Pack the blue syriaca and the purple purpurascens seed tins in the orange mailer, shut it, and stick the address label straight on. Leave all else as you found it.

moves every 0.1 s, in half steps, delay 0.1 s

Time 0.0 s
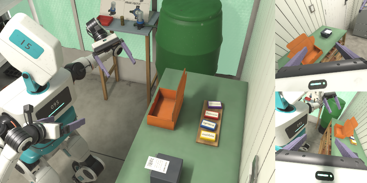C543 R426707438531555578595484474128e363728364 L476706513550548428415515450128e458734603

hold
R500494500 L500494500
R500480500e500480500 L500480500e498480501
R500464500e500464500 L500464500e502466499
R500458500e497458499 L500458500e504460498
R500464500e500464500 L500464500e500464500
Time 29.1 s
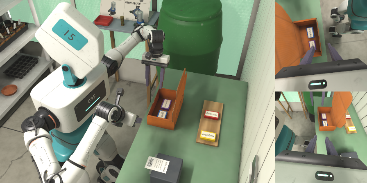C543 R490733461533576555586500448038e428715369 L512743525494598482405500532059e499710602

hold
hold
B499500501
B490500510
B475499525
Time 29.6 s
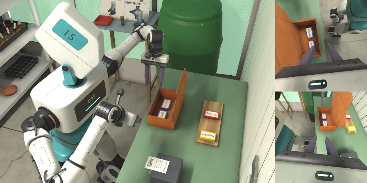C543 R490733461533576555586500449038e428715370 L512743525494598482405500532059e497710604

L495498504 B461499539
B455498546
R499500503 B458498542
B471499530
B488500513
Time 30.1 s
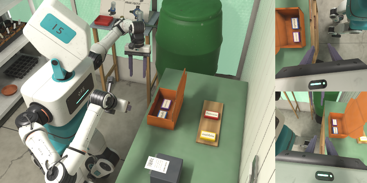C543 R475733483525577559592500461038e428715384 L487743550497598481402500518059e461711625

R505502496
hold
hold
hold
hold
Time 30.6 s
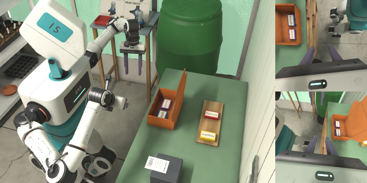C543 R475733484524576560593500462038e428715384 L486743551497598481401500517059e461711625

L502500499
hold
hold
hold
R514502493498500501500 L513500500
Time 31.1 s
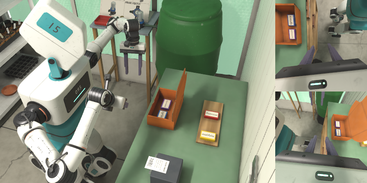C543 R475733484524576560593500462038e428715384 L486743551497598481401500517059e461710625

R534506483495500503500 L530500503500502500493
R559512471491498504500 L557500503498504501500
R582516458488498503500 L580498505498504501487
R593518450487498504500 L594500505497506499500
R597516448487498504500 L598500505497506499494
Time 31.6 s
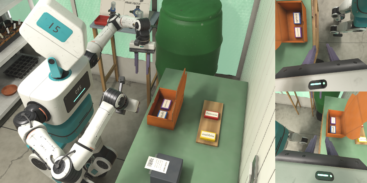C543 R492736475520582553593501464038e434714389 L503743552495598480402499521046e464702622

R597516448486498503500 L600500504499506498500
R597518448484498503500 L602498503499506498500
R598518450484498503500 L601498502496506497500e541462453
R594516456486498503500 L603498501496506497500e548472448
R580514468487498502500 L602498499499506498500
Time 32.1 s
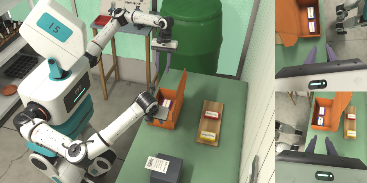C543 R518741461514589543594501467038e445709404 L531743553493597479404499526040e474689609

R562510481489500501500 L600498495499506498497
R539504490 L594498487496506497497
R521502497 L587496482496506497500
L568494475
R504500498 L546496475499502498500
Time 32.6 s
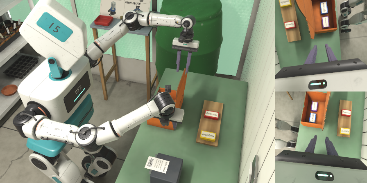C543 R528742459513591539595500467038e450706414 L555742549492597477405499531037e489686587

R502498499498500501500 L527496482499502498500
L513498491
R499500503500500500500
hold
hold
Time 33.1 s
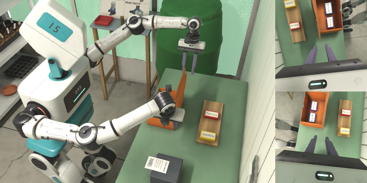C543 R528742459513591538594500467038e450705415 L559742547492597477405500532037e492686582

L500500500
R501500502
R504504507
R506510517 L499502498
R510516529 L496508487
R513518536 L491514473
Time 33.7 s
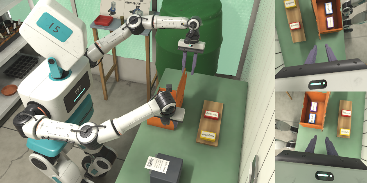C543 R529744462513591538594500467038e452706417 L558743546492597477405500532037e492686582

R513516536 L488520461
R513514531500500500462 L488522457500500500463
R510510524 L490518465
R505508515 L492514475
R504504507 L494506487
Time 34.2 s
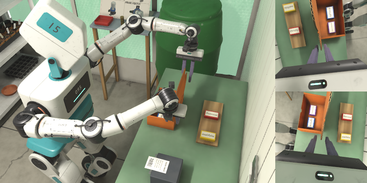C543 R532748470513591538595500467017e454707424 L555748536492597477405500532003e492686582

L497502495
hold
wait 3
R498500501500506500500 L497502499500494500500
R495500503500516500500 L495502498500486500500
R491500504499526498500 L491502500499476498500
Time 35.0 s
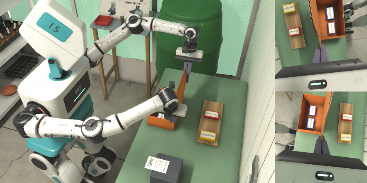C543 R532748470514591538593500464002e453707422 L555748536493597477404500529002e491685584

R490500507499532498500 L489502501499468498500e482498536
R488500508500536500500 L487502500500464500500
R489500510500536500500 L487502500498462501500
R489500510499536498500 L486502498497462499500
R490500512501538497500 L486502498499462498500
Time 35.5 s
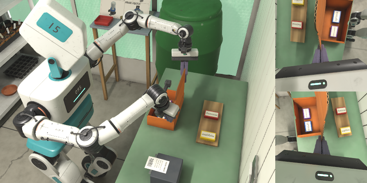C543 R529748472527591531577499436002e450708412 L551748536502597475400501498002e485683593

R490500512501538497500 L485502496497462499500
R493500512501536497500 L485502496497462499500
R493500512501536497500 L485502496497462499500
R494502514500536496500 L487502495496464497500
R494502514500536496500 L486502494496464497500
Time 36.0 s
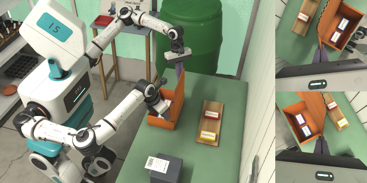C543 R526748475539590519550497413002e448705410 L547748536513596476407503463002e479680599

R494502514500536496500 L486502494496464497500
R495502513500536496500 L488504493496464497500
R496502515502536495500 L488504493496464495500e485492510
R496502515502536495500 L488504493496464495500
R498502514501536493500 L489504492494464496500
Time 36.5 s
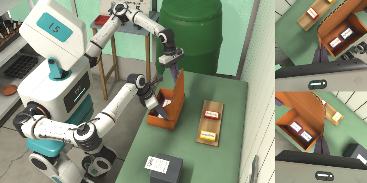C543 R524749478549587504517496402002e450702415 L544749534525594479426505433002e474677602

R498502514501536493500 L488504490493464495500
R498504514503536492500 L488504490493464495500
R500504513503536492500 L490504489493464495500
R500504513502534490500 L492504488492466493500
R500504513503532487500 L493506490491468491500
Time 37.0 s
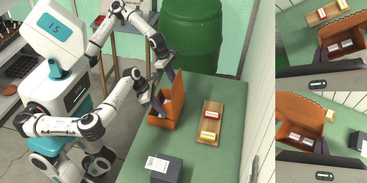C543 R524750482554583488482498402002e453700425 L541750531537592483454502411002e470671600

R497506513501528484500 L492508493489472487500
R495510509496516478500 L493512499489484478500e479494512
R491516504492504470500 L493516504490494471500e477506527
R492518502489500470500 L494518505489498470500e480512528
R494516501490502471500 L495516503490498471500
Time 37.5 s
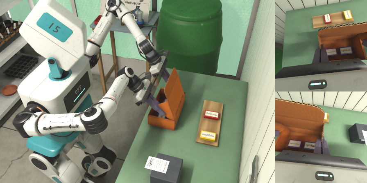C543 R523753485568569476466501406002e454700430 L539752530556580481468499405002e464671604

R495512503494502478500 L496510502495498480500
R496506502496500487500 L498506501497500490523
R498504501
L500502500500498500500
hold
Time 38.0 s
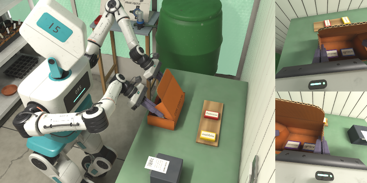C543 R522755485577558472466501406002e454701432 L538755530567571477469499405017e464675608

L500500500500500500500
hold
hold
hold
hold
L491490504502502499500
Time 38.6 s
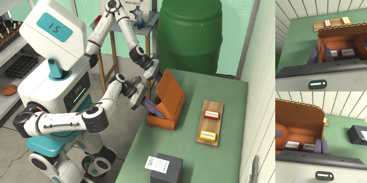C543 R522755485577558472466501406002e454701432 L538755530567571477469499405025e464675608

L481478511502504499500
L470464517504506498500e451490522
L463456520504510500506e436486525
L469450519507518501500e431492527
L483448520509526500514
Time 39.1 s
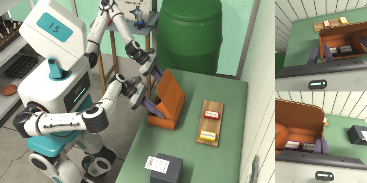C543 R522755485577558472466501406002e454700432 L531746534566571474462502407025e450674615

L497450521509532500500
L510452524508536503507
L519454524508538503500
L524456522510538502507
L528458517510538502500
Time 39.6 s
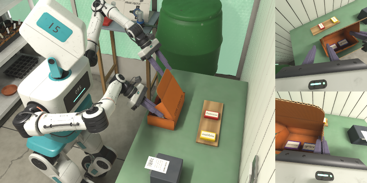C543 R522755485577558472466500406002e454700432 L532732541554574460435507425054e446685623

L532460511509538500507
L536466500509536500500
L534468488509536500504
L532470473509536500500
L526472463509536500500
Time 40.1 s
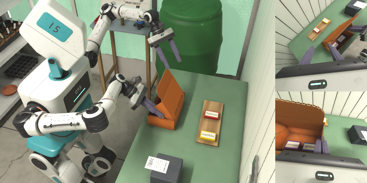C543 R522755485577558472466500406002e454700432 L541722541537578450412511453064e459683617

L516478452509536500500
L508482445509536500500
L500486442506536499500
L495490440506536499500
L489494441507536501500
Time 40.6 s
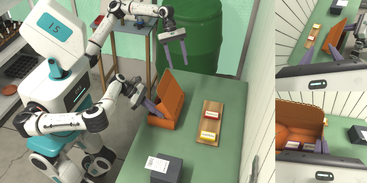C543 R522755485577558472466501406002e454700432 L544716526518583447402513487064e471674601

L483496439507536501500
L481498443507536501500
L478500446507536501500
L475504454507532501500
L470510466504528500500
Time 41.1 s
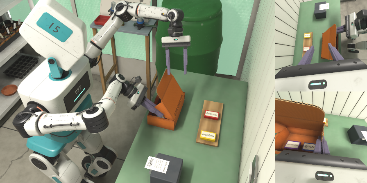C543 R522755485577558472466501406002e454700432 L539716511499587450403511523064e480671586

L464516486503516501500
L462522505
L464528513500500500500
L466534512
L474542511
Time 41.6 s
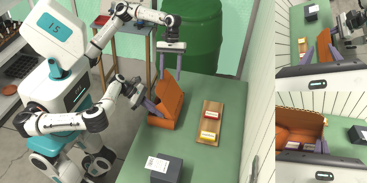C543 R522755485578557473466501406002e454701432 L529721509494588452406511532064e477672592

L484550508
L495552504
L506552499
L514548497504500507500
L516538497506500513497
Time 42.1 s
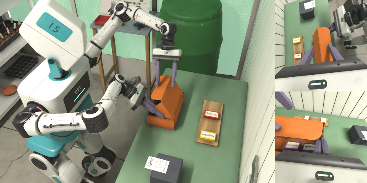C543 R522755485577557473466501406002e454701431 L527733510493588452406510532064e479675593

L514528497505500511500
L509518500504500509500
L504512500504500507500
R501500502502500499516 L503510501502500504482
L501508502
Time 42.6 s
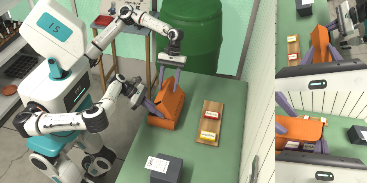C543 R522755484577557472465500406002e454701432 L528738509483588456406498533052e483676588

L499506503
hold
R499500503
L500506500
hold
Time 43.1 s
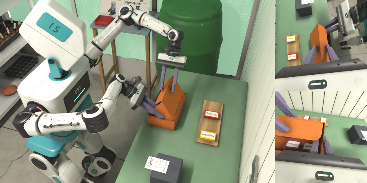C543 R522755485577557473466501406018e454701432 L528738509484588456406499533045e483676589

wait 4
R501502497
hold
R502500499
hold
hold
R488492503
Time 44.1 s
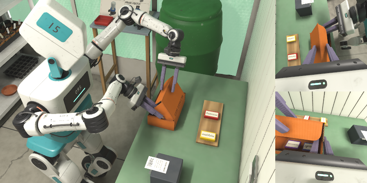C543 R522755485577557472466501406018e454701431 L528738509484588456406499533045e483676589

R475480508
R455466513498500501500
R441458516
R441456511494498501500 L498508501500500496500
R452464501489494501504e485454505 L495512503497502488500
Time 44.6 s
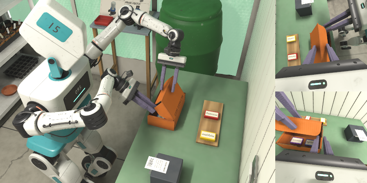C543 R509745488577557472467499406018e453695433 L528738509485588456406501533045e482676590

R466478485481486503500e481454489 L489518505491504478500
R481490467474478502507 L486524507489504470497
R490498456472476502500 L484528508489502468496
R494500452472476502510 L484530508489500468509
R495502449470474503500 L484532508489500468500
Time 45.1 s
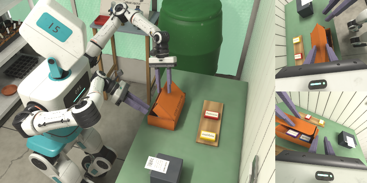C543 R504742479582552475486477404028e447686424 L524744511509584447411530533042e472681606

R498504459477480503500 L490526507490500476500
R499502480
hold
hold
R500500500500500500500 L500500500500500500500
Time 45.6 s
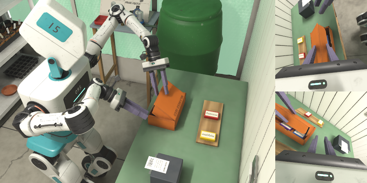C543 R503743474584550477494467406028e444685418 L522747512518580443415541532044e468685612

hold
hold
hold
hold
R501502488494494501503 L500508500499500494500
R499504476487488502500 L496516502497500488500
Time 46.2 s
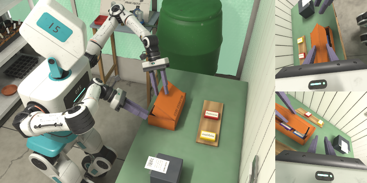C543 R503743473584550478496465406028e444684416 L522747512520579443416543531044e468686613

R498504465483486502500 L493524504496500487500
R499504461480482501505 L492526502497500488500
R499506452476478501500 L492526502502500504500
R500506445474476502500 L492522502509500522500
R499506443472476502500e447488441 L493520504512502534500
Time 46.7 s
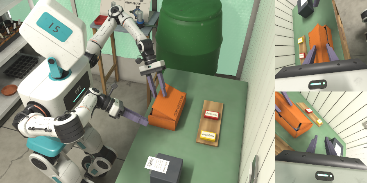C543 R503744461587547484513447416033e435683403 L520752512520579443416544531045e467688614

R496508442472476502500e442490441 L495516503513502536505
R497506444472476502500e438496441 L494516501514500538500
R497506444472476502500e434500443 L494516501516500537500
R495508445472474502500e429504446 L494518501515500535500
R495508445472474502500e424508446 L498518501511500530500
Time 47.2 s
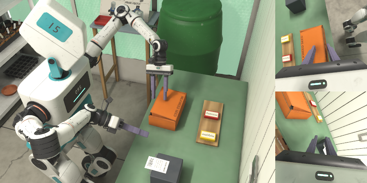C543 R502746445589545493532427439033e417682387 L519756513491588453407509535050e478682601

R492508444472476502500e424528446 L497518499509500522500
R489506445472476502500e418546442 L499512498505500515500
R485508447472474502500e413554445 L499506498
R482508449472474502500e412554456
R482506455476478501500e421546470
